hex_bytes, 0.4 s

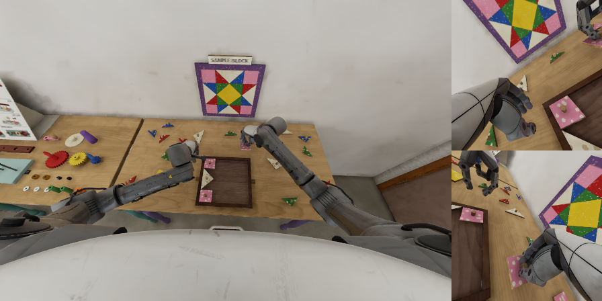R 115 680 485, 0 100 1, -72 -1 70, 4, tips 17 39 134, 26 60 135, 7 57 135, -11 45 62. L -161 682 399, 0 100 0, 3 0 -100, 27, tips 15 -29 134, 26 -73 135, 7 -72 136, -11 -43 71. Base. Head 2 57. Camera 1558, 0 84 54, 100 0 0

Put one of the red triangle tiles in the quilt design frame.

B30626820804802825FFF8008008008008008008008008007F380B7F960B4B08177FF805716BC0800800800800800800800800800800800800800800800800800
